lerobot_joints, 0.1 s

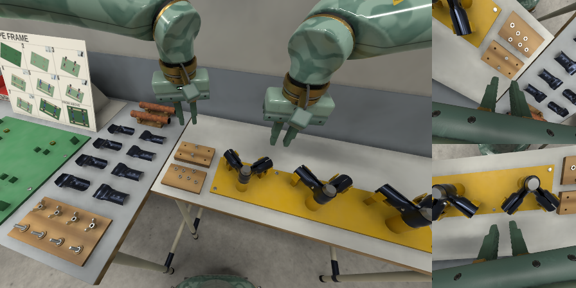R joints 137 36 -119 117 -91 86 -126, 427 -150 161, 0 0 -100, 14 99 0, 20. L joints 132 18 -118 97 -87 86 -130, 493 73 167, 3 1 -100, -13 99 1, 21. Torso joints 270. Base. Head 0 50. Camera 172 0 450, 64 0 -77, 0 -100 0
{"right_j1.pos": 136.8, "right_j2.pos": 35.5, "right_j3.pos": -119.2, "right_j4.pos": 117.5, "right_j5.pos": -91.1, "right_j6.pos": 86.3, "right_j7.pos": -126.5, "right_grip.pos": 18, "left_j1.pos": 132.5, "left_j2.pos": 18.4, "left_j3.pos": -117.6, "left_j4.pos": 96.7, "left_j5.pos": -87.4, "left_j6.pos": 85.8, "left_j7.pos": -130.4, "left_grip.pos": 19, "t1.pos": 269.9, "forward.pos": 0.0, "left.pos": 0.0, "turn_left.pos": 0.0, "pan.pos": 0.1, "tilt.pos": 49.9}

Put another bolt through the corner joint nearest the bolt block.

{"right_j1.pos": 136.8, "right_j2.pos": 35.5, "right_j3.pos": -119.2, "right_j4.pos": 117.4, "right_j5.pos": -91.1, "right_j6.pos": 86.3, "right_j7.pos": -126.5, "right_grip.pos": 18, "left_j1.pos": 131.5, "left_j2.pos": 18.5, "left_j3.pos": -117.9, "left_j4.pos": 97.0, "left_j5.pos": -88.0, "left_j6.pos": 84.9, "left_j7.pos": -129.8, "left_grip.pos": 19, "t1.pos": 269.9, "forward.pos": 0.0, "left.pos": 0.1, "turn_left.pos": 0.0, "pan.pos": 0.1, "tilt.pos": 49.9}
